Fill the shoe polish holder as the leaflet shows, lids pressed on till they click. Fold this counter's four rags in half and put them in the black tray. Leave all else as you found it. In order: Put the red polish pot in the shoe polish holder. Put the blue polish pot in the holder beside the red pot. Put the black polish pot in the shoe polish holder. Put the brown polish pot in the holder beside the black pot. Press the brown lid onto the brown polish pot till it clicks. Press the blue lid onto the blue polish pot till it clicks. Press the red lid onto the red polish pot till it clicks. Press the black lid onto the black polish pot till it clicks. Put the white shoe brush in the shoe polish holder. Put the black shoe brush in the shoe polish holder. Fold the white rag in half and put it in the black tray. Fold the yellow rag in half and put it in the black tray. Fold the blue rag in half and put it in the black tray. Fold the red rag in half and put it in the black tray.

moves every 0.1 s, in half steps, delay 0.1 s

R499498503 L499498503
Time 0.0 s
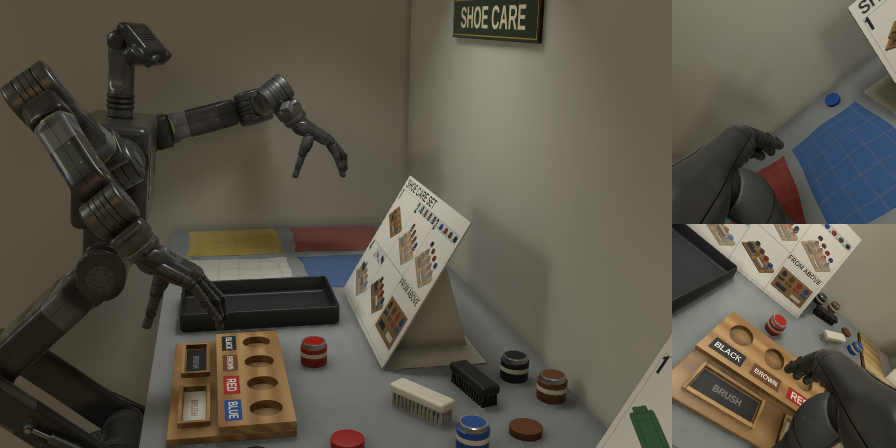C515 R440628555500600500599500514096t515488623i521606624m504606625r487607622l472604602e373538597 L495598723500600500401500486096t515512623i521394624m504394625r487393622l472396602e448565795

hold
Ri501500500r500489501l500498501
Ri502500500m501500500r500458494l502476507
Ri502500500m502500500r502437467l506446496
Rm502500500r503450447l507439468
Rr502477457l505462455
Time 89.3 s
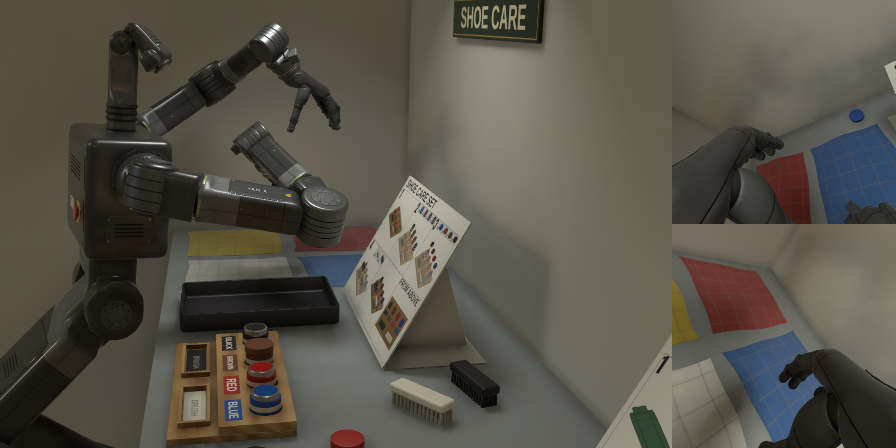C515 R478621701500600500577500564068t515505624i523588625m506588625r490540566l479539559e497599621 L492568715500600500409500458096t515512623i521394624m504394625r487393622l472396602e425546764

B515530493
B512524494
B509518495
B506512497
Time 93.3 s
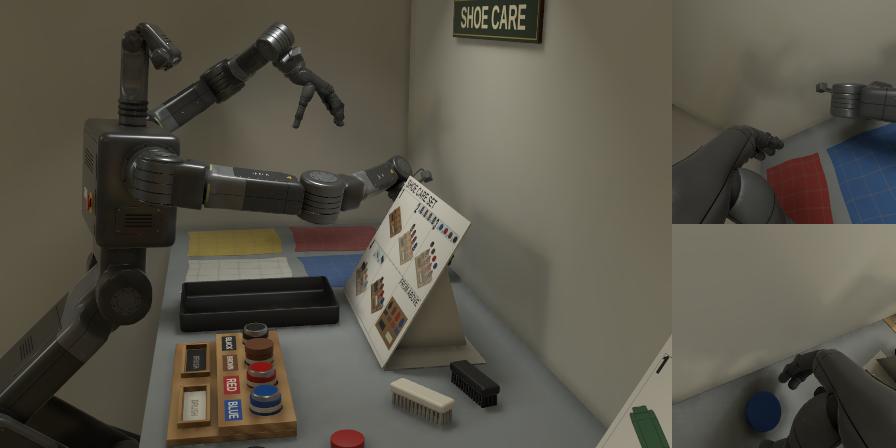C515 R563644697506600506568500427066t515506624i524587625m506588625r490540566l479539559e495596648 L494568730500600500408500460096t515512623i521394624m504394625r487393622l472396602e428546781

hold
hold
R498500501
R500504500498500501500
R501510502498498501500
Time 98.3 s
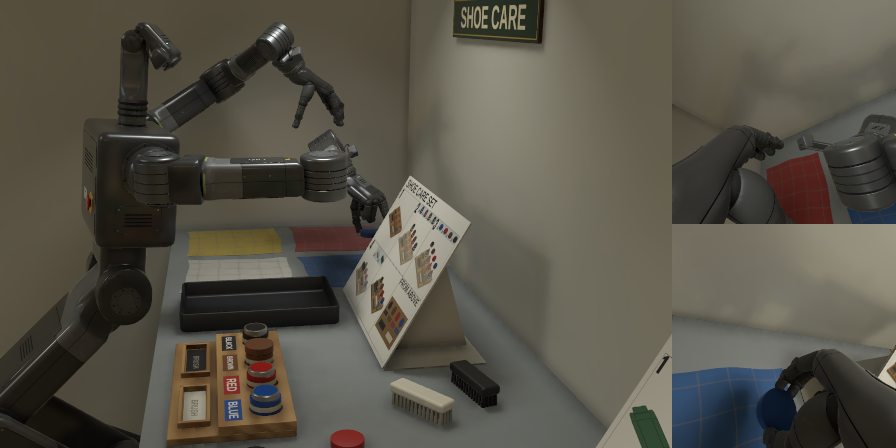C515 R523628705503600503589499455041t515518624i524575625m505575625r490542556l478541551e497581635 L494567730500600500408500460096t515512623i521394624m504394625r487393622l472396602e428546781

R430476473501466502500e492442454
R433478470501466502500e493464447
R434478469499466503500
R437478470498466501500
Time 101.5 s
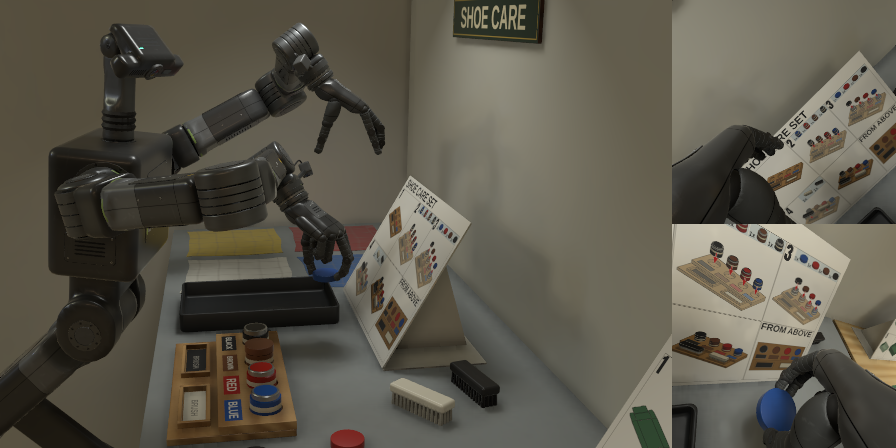C515 R500620599502600503589500455041t515518624i524574625m507575625r490543556l478541551e465568532 L510567633500600500400500503096t515512623i521394624m504394625r487393622l472396602e472547708

hold
hold
hold
hold
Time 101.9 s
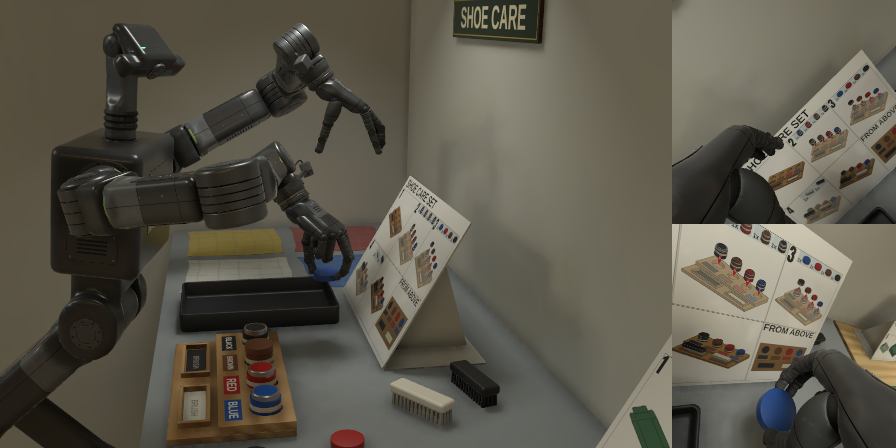C515 R500620599501600503589500455041t515518624i524574625m507575625r490543556l478541551e464568532 L511568633500600500400500503096t515512623i521394624m504394625r487393622l472396602e472546707

hold
hold
Rt505537488
hold
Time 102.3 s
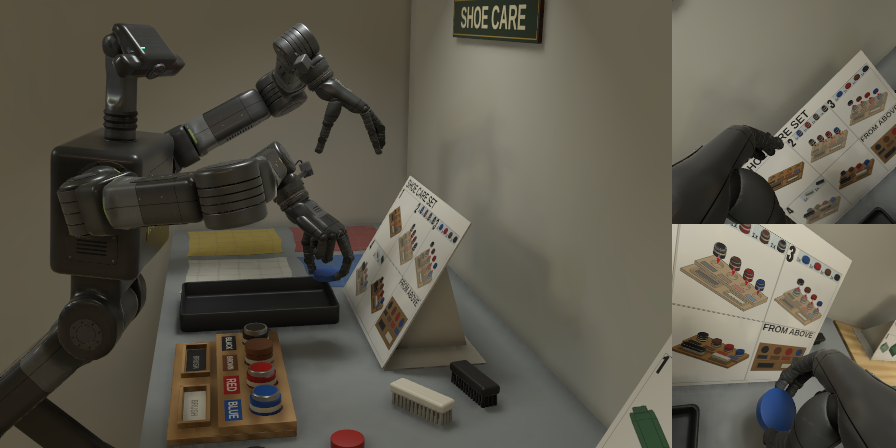C515 R500620599501600503589500455041t515518624i524574625m507575625r490543556l478541551e464568531 L511568633500600500400500503096t515512623i521394624m504394625r487393622l472396602e472546707

R496498493500498500500
R496500479500496500500
R493500456500494500500
R489502431500490500500
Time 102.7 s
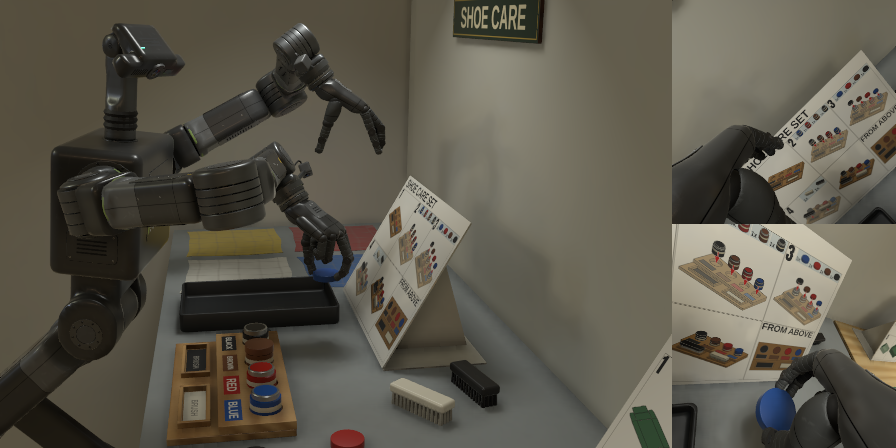C515 R500620598501600503590500456041t516518624i524574625m507574625r490543556l478541551e463568530 L511568633500600500400500503096t515512623i521394624m504394625r487393622l472396602e472546707

R487504414500486500500
R487504405500484500500
R486504404500484500500e398516415
R486504404500486500500
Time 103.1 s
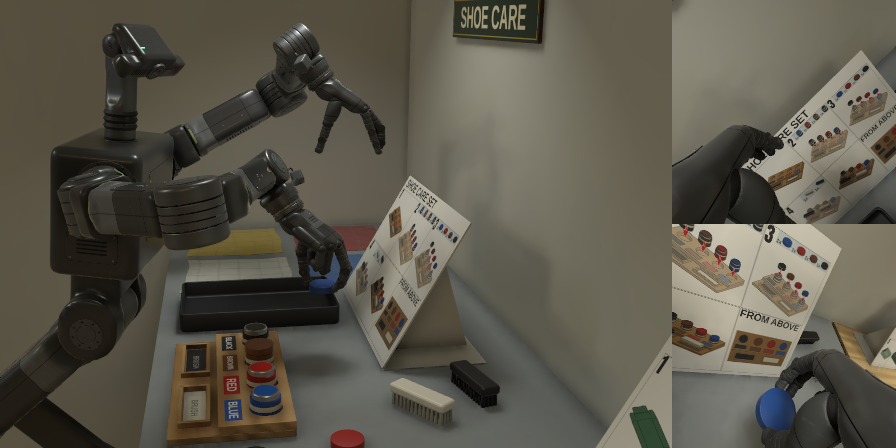C515 R498621583501600503593500463041t517518625i524574625m507574625r490543556l478541551e450572515 L511568633500600500400500503096t515512623i521394624m504394625r487393622l472396602e472547707

R487504405499486498500
R487504405499484498500
R479506407499484498500
R471508409500486500500
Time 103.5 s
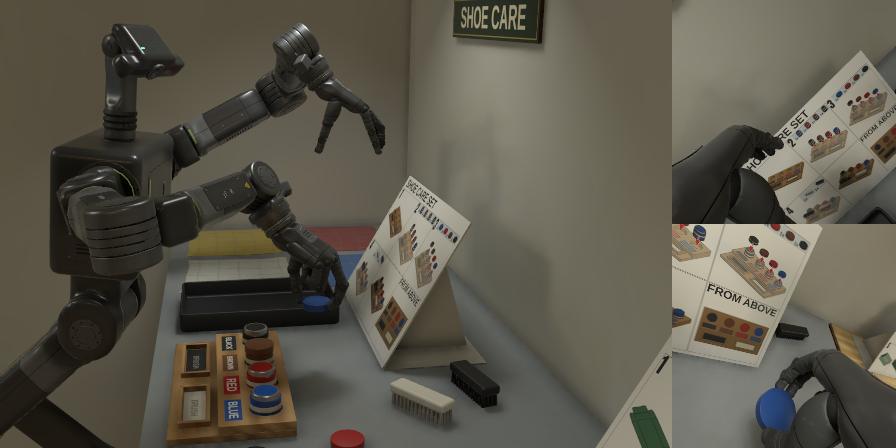C515 R495623564501600503596500473041t517518625i524574625m507574625r490543556l478541551e429577502 L511568633500600500400500503096t515512623i521394624m504394625r487393622l472396602e472547707

R464512413500486500500t502537488m499482494
R462512414500486500500
R460514415500486500500
R460514413500486500500
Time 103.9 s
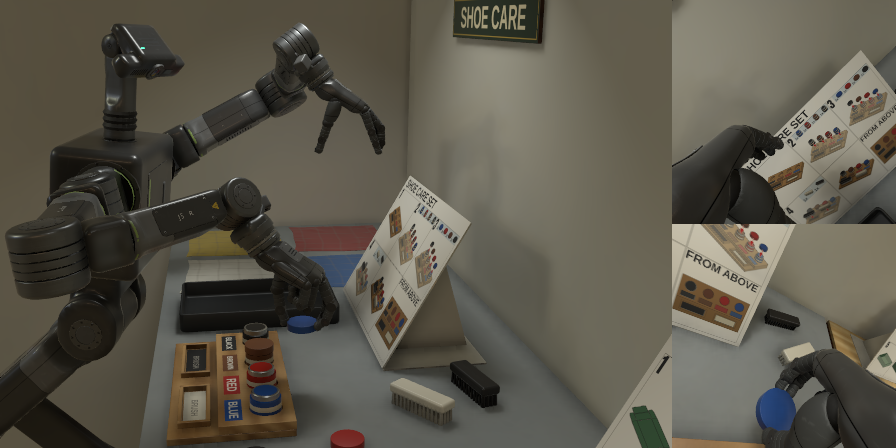C515 R489625546501600504598500482041t516518624i524574625m506574625r490543556l478541551e405582496 L511568633500600500400500503096t515512623i521394624m504394625r487393622l472396602e472547707

R460514413498486501500
R460514415497486499500e407522507
R463522424500488500500e423520513
R470534437500490500500e441518512
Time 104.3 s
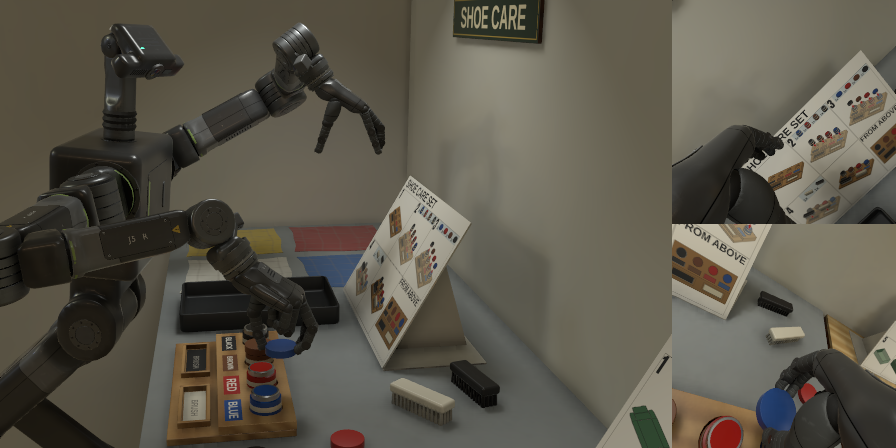C515 R481628529500600503600500492041t516518624i524574625m506574625r490543556l478541551e386586496 L511568633500600500400500503096t515512623i521394624m504394625r487393622l472396602e472547707

R480538456
R490536476
R496522493
hold
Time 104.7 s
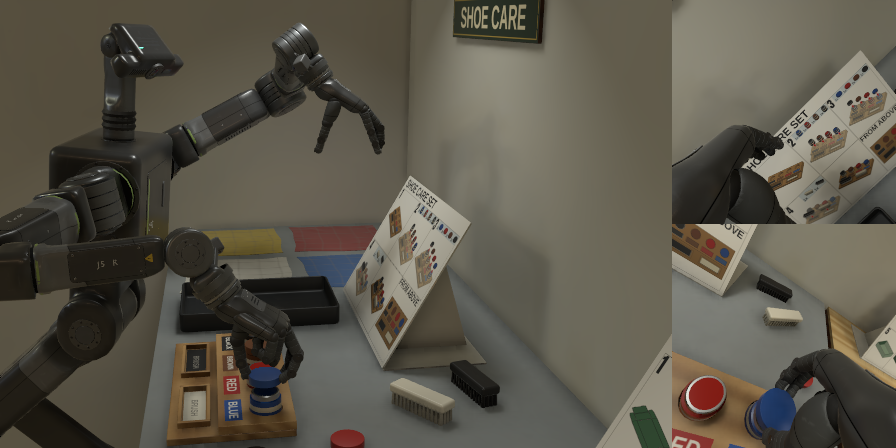C515 R477635519500600504600500496041t516518624i524574625m506574625r490543556l478541551e377588498 L510568633500600500400500503096t515512623i521394624m504394625r487393622l472396602e472547708

hold
hold
R500500500
R501502502
R501504502
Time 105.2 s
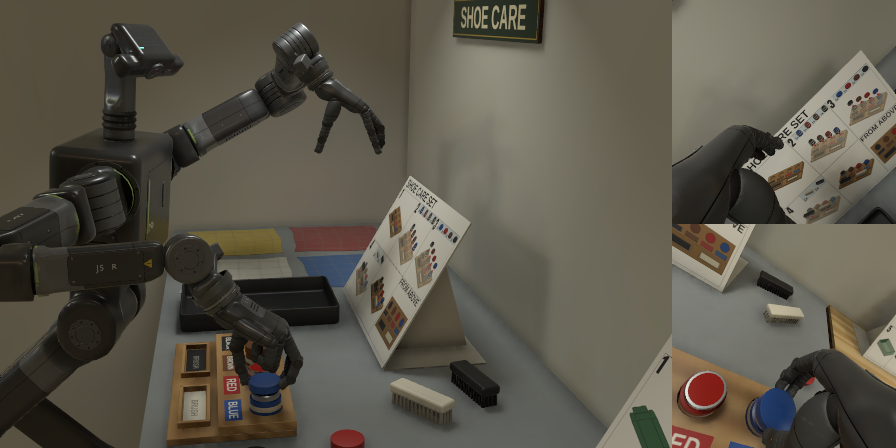C515 R477637519500600503600500496041t516518624i524574625m506574625r490543556l478541551e377588498 L510567633500600500400500503096t515512623i521394624m504394625r487393622l472396602e472547708

R501506502
R501508502
R501510502
R499510503
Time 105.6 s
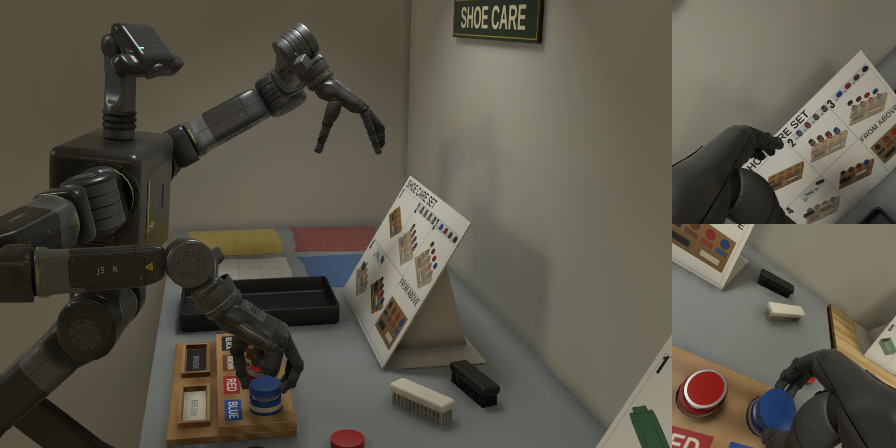C515 R477638519500600503600500496041t516518624i524574625m506574625r490543556l478541551e377588498 L511567633500600500400500503096t515512623i521394624m504394625r487393622l472396602e472547707

R498510501
R498510501
R498514501t502537488i497480495m500482494
R498518501
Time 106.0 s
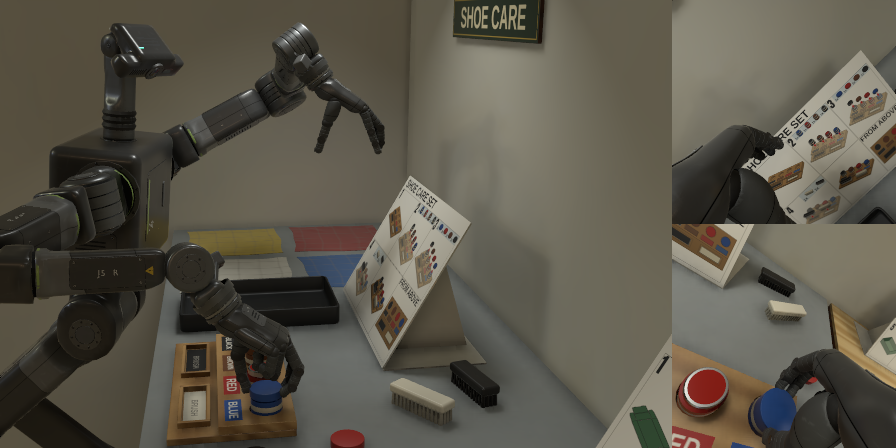C515 R477640519501600503600500496041t516518624i524574625m506574625r490543556l478541551e377588498 L510567633500600500400500503096t515512623i521394624m504394625r487393622l472396602e472547707

R498520501
R498522501
hold
hold
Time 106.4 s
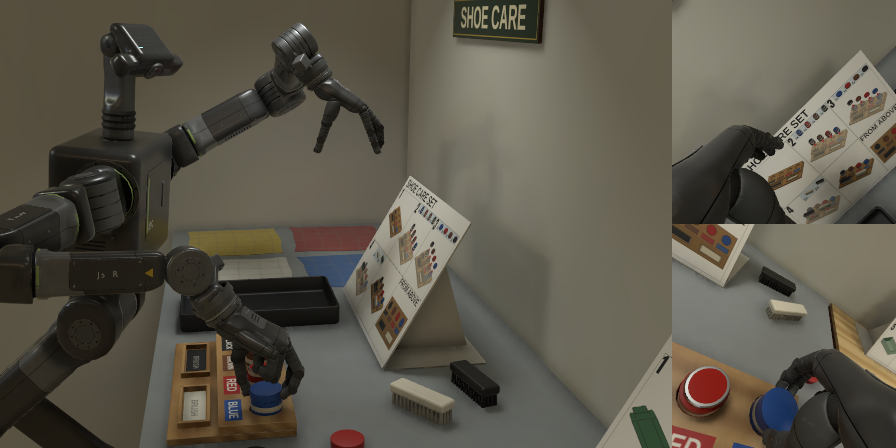C515 R477641519501600503600499496041t515518624i523574625m507574625r490543556l478541551e377588498 L510567633500600500400500503096t515512623i521394624m504394625r487393622l472396602e472547707

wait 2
R498510501
R498506501
R498500501
R498494501
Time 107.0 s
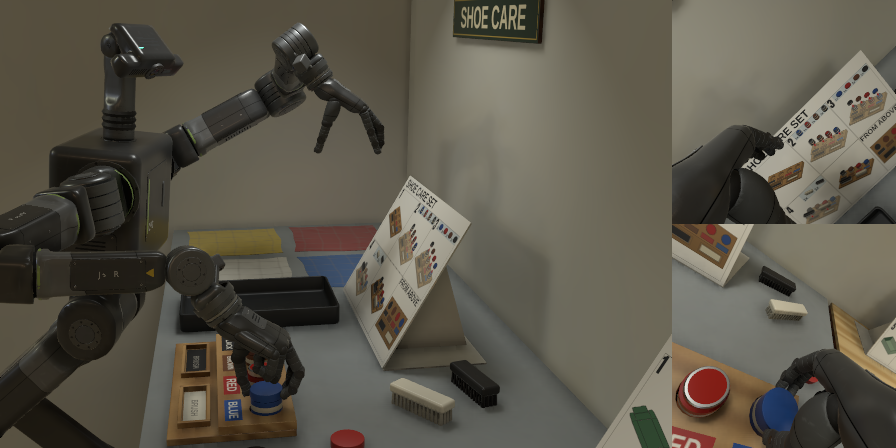C515 R477641519501600503600500496041t515518624i523574625m507574625r490543556l478541551e377588498 L510567633500600500400500503096t515512623i521394624m504394625r487393622l472396602e472547707

R498490501
R498488501
R499488503
hold
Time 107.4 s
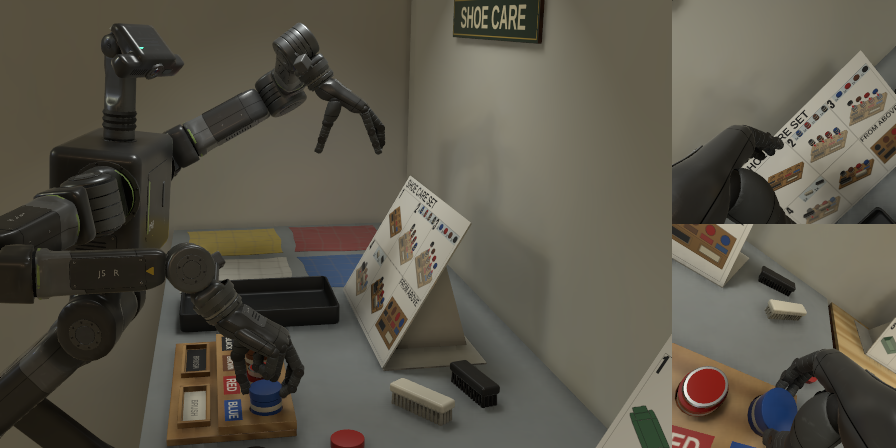C515 R477640519500600503600500496041t515517624i523574625m507574625r490543556l478541551e377588498 L511567633500600500400500503096t515512623i521394624m504394625r487393622l472396602e472547707

hold
R499496503
hold
hold
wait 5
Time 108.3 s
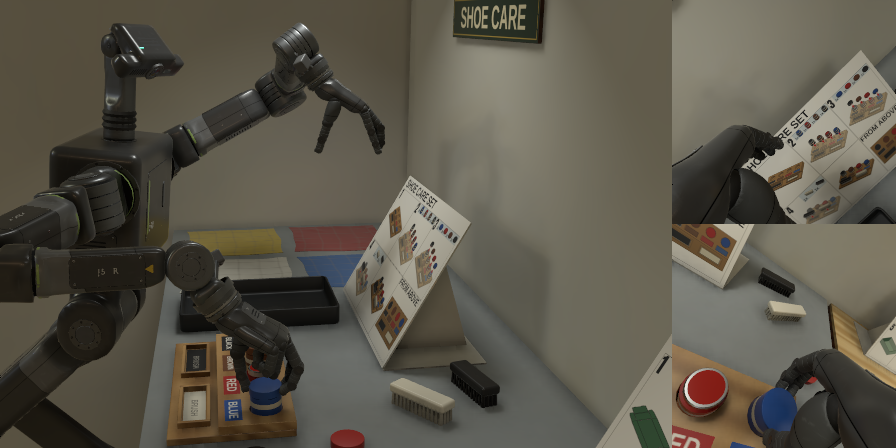C515 R477639519500600503600500496041t515517624i523574625m507574625r490543556l478541551e377587498 L511567633500600500400500503096t515512623i521394624m504394625r487393622l472396602e472547708

hold
R499500503
hold
R499504503
R501504502
R500504500t504538488i499481495m499482494
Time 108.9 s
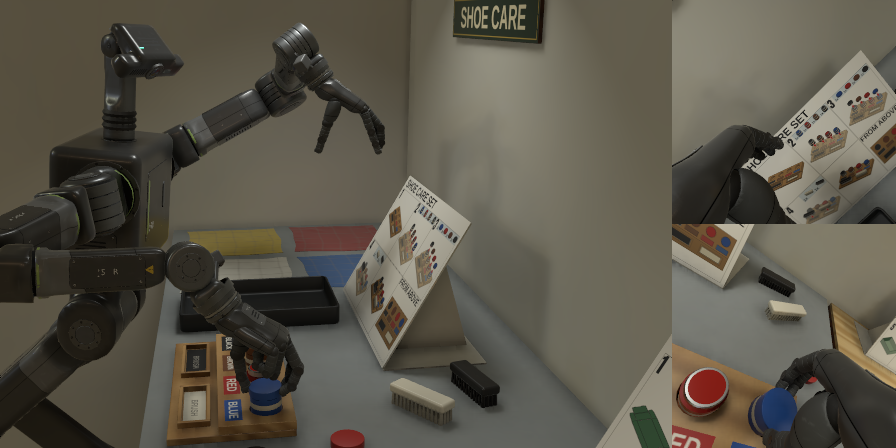C515 R477640519500600503600500496041t515517624i523574625m507574625r490543556l478541551e377587498 L511567633500600500400500503096t515512623i521394624m504394625r487393622l472396602e472547708

R498502501
hold
hold
hold
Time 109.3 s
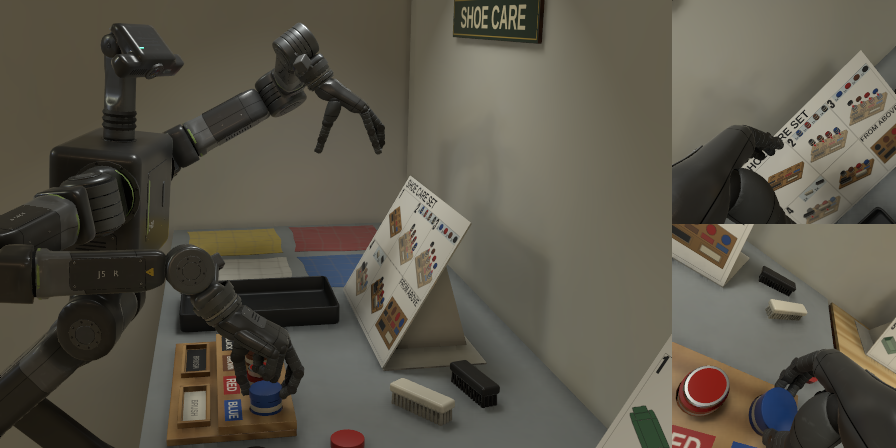C515 R477641519500600503600500496041t515518624i525574625m506574625r490543556l478541551e377587498 L510567633500600500400500503096t515512623i521394624m504394625r487393622l472396602e472547708

Rt503531492i497485497m500485496
Rt501512498i499494499m500494499
Rt500499500i500501500m500501500
hold
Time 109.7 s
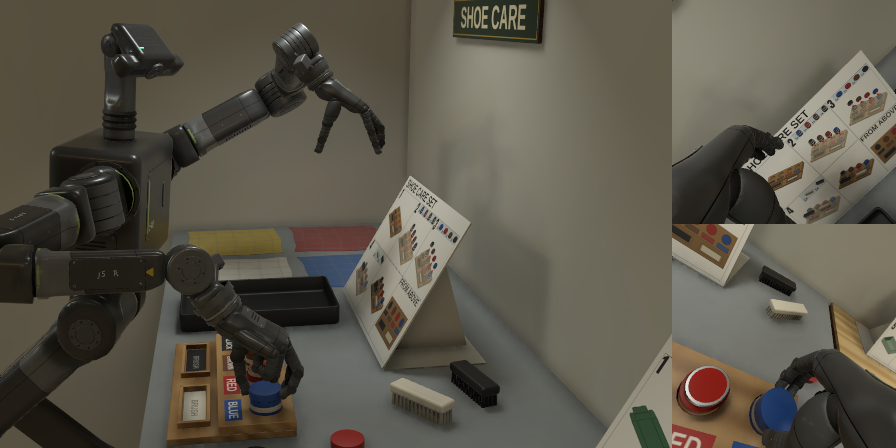C515 R477641519500600503600500496043t516517625i524574625m506574625r490543556l478541551e377587498 L511568633500600500400500503096t515512623i521394624m504394625r487393622l472396602e472547707

Rt500499500i500502500m500502500
Rt500499500i500502500m500502500
Rt500495500i500505500m500505500r500499501l500500501
R501498502t500490499i500510500m500510500r500498504l500500503
Rt500489500i499512500m500513500l500499503
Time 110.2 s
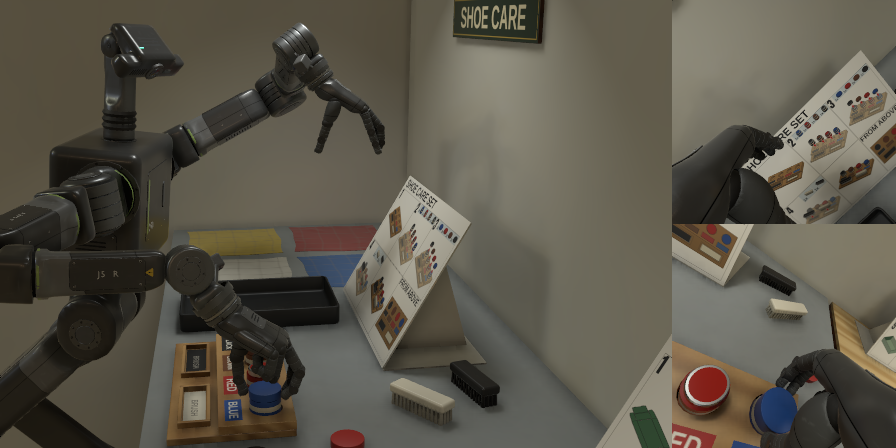C515 R477641519500600503600500496052t516512625i525579625m506579625r490542556l478541552e377587498 L510567633500600500400500503096t515512623i521394624m504394625r487393622l472396602e472547707

Rt500493500i499508500m500508500r500499506l501498505
Rr500499505l500499503
Rt499500500r500499504l500500503
Rr500500502l500500502
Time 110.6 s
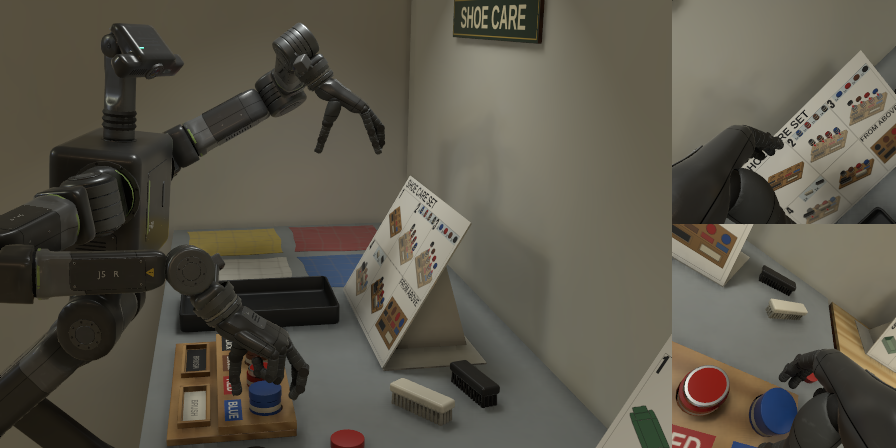C515 R477641519500600503600500496071t515503624i524589625m506589625r490540563l478540557e377587498 L510567633500600500400500503096t515512623i521394624m504394625r487393622l472396602e472547707

Rt500501500r500500502
Rr500500502
Rl501500501
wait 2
R499488503l500499501
R499476503
R503458501
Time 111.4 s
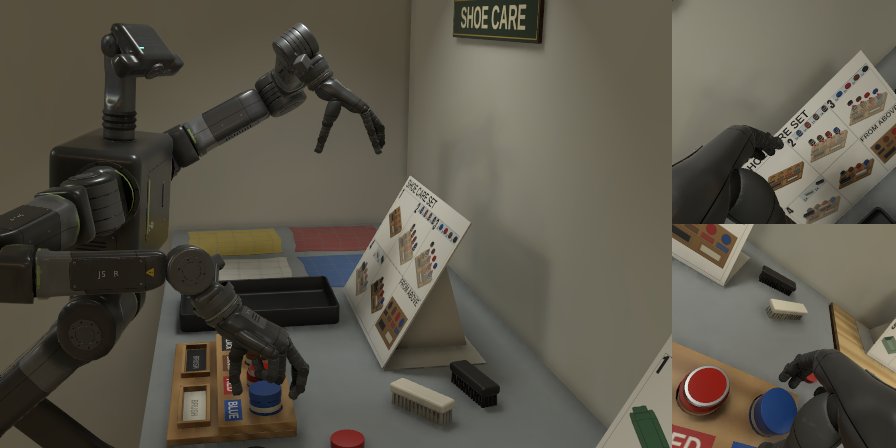C515 R477640519500600503600500496070t515504624i524589625m506589625r490540566l479539559e377587498 L511568633500600500400500503096t515512623i521394624m504394625r487393622l472396602e472547708

R512450496
R531462486
R551482476498498501500
R564498467
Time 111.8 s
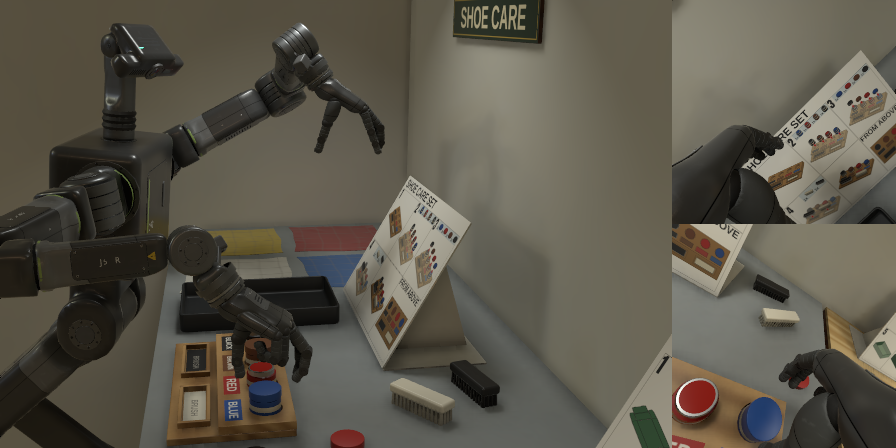C515 R479633518500600503600500496070t515504624i524589625m506589625r490540566l478539560e379587498 L510567633500600500400500503096t515512623i521394624m504394625r487393622l472396602e472547708

R569504464497500499500
R570504466
R568504467496500500500
R565508469496500500500
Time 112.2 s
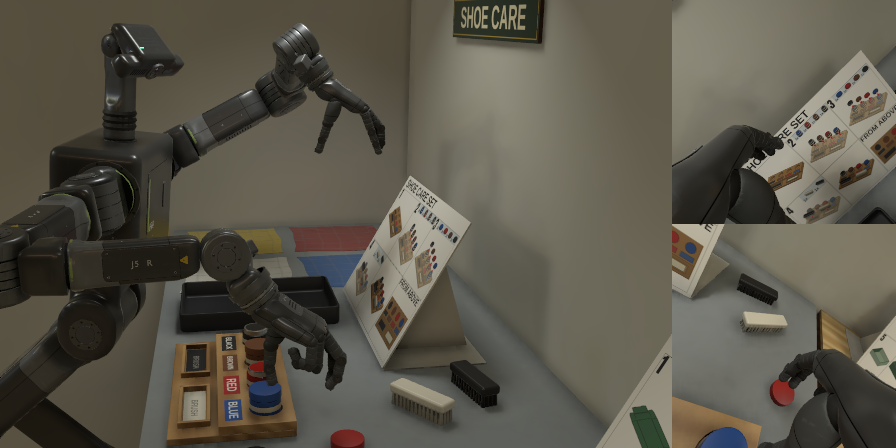C515 R493633511500600502600500497070t515504624i524589625m506589625r490540566l478539560e391585496 L511568633500600500400500503096t515512623i521394624m504394625r487393622l472396602e472547707

R559516470
R546532476
R534546483
R520544492
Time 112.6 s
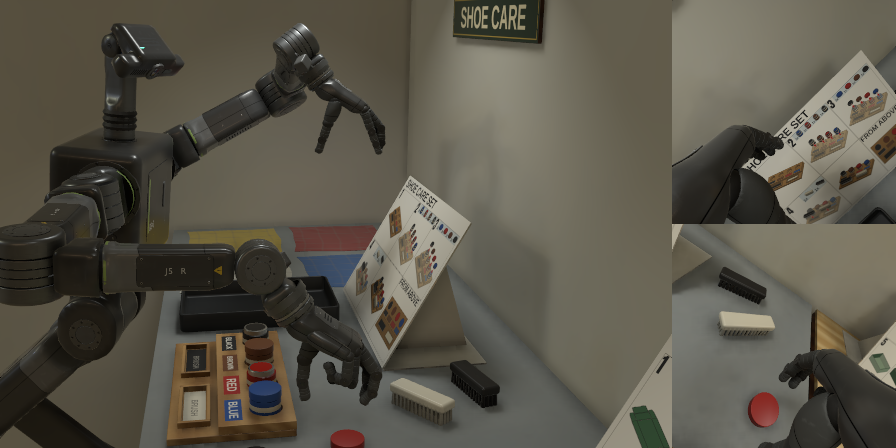C515 R504637504499600501600501497070t515504624i524589625m506589625r490540566l478539560e403584496 L511568633500600500400500503096t515512623i521394624m504394625r487393622l472396602e472547708

R512530496
R504512500
hold
hold
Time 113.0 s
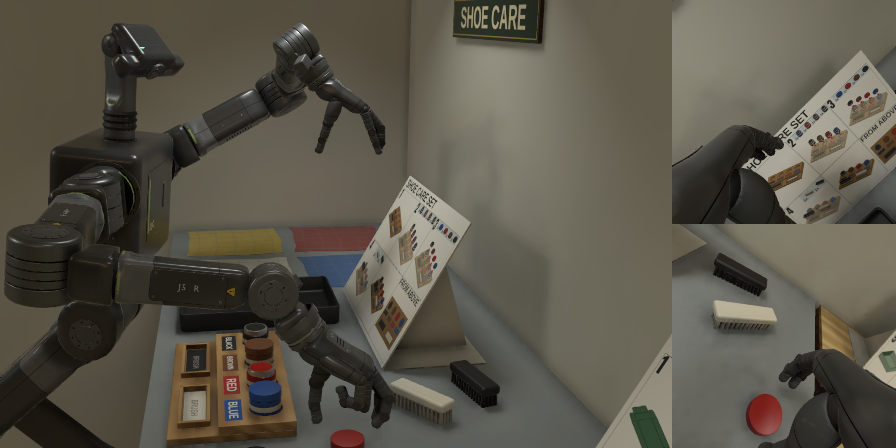C515 R508644503500600501600501497070t515504624i524589625m506589625r490540566l478539560e407584496 L511568633500600500400500503096t515512623i521394624m504394625r487393622l472396602e472547708

hold
R498498501
hold
R498500501
R499502503
R499510503
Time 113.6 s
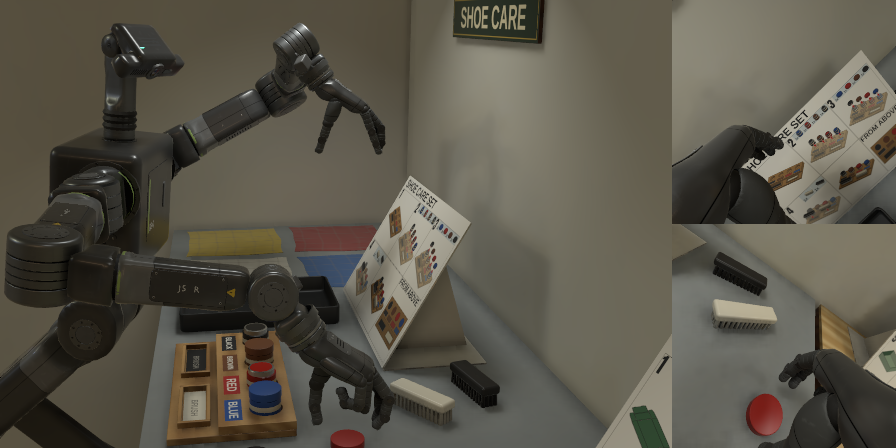C515 R508644503500600501600500497070t515504624i524589625m506589625r490540566l478539560e407584496 L511568633500600500400500503096t515512623i521394624m504394625r487393622l472396602e472547708

R498514501
R498518501
R496518502
R497520504
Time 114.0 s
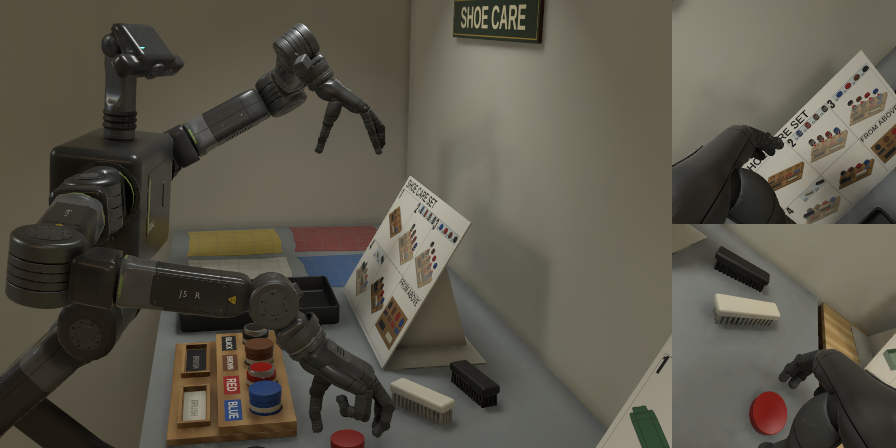C515 R508648503500600501600500497070t515504624i524589625m506589625r490540566l478539560e407584496 L511568633500600500400500503096t515512623i521394624m504394625r487393622l472396602e472547708

R497518504
R499512503
R498508501
hold
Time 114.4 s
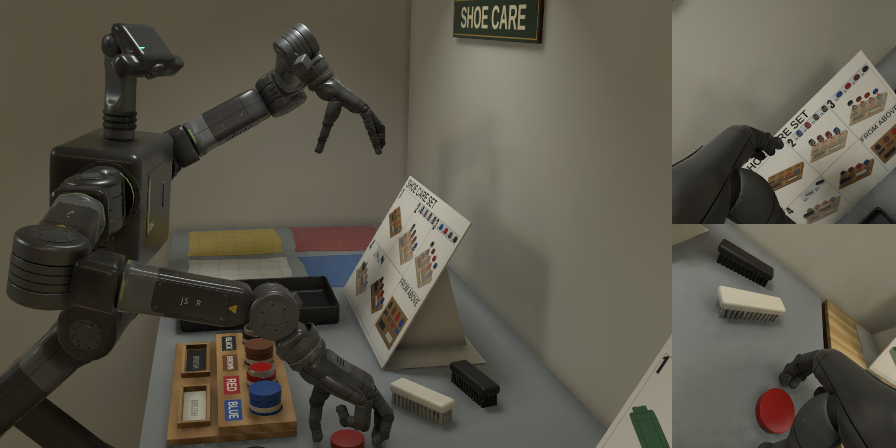C515 R508651503500600501600500497070t515504624i524589625m506589625r490540566l478539560e408585496 L511568633500600500400500503096t515512623i521394624m504394625r487393622l472396602e472547708

hold
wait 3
Rt500505500i500495500m500495500
hold
Rt500505500m500495500
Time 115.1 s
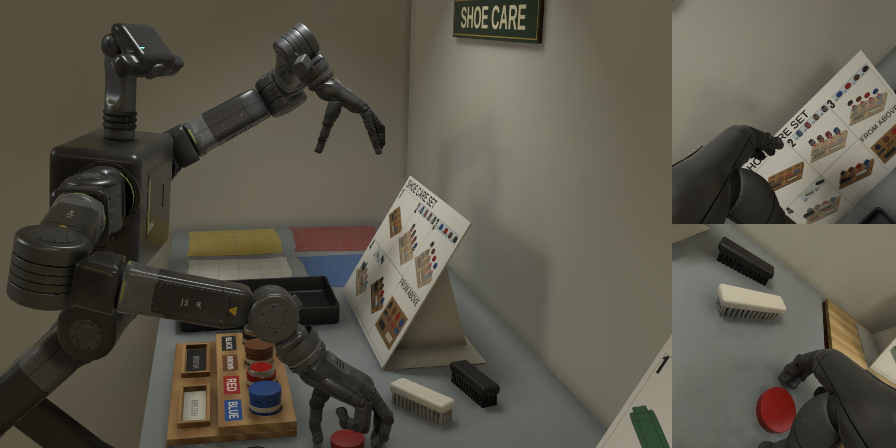C515 R508652503500600501600500497065t515506624i524587625m506587625r490540566l478539560e408585496 L511568633500600500400500503096t515512623i521394624m504394625r487393622l472396602e472547708

Rt500504500i500495500m500495500
Rt500504500i500495500m500495500
Rt500504500i500495500m500495500
Rt500504500i500495500m500495500
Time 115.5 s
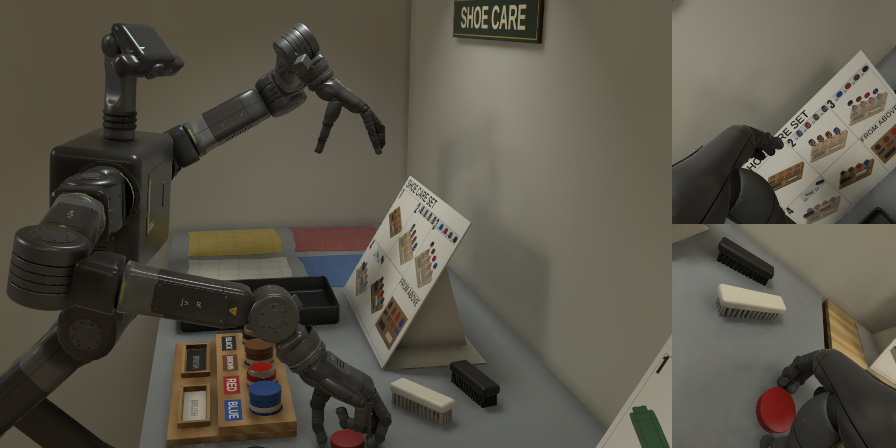C515 R508652503500600501600500497054t515511624i524580625m506580625r490540566l478539560e408585496 L511568633500600500400500503096t515512623i521394624m504394625r487393622l472396602e472547708

Rt500504500i500495500m500495500
Rt500504500i500495500m500495500
Rt500504500i500495500m500495500
Rt500506499i500497499m500498499
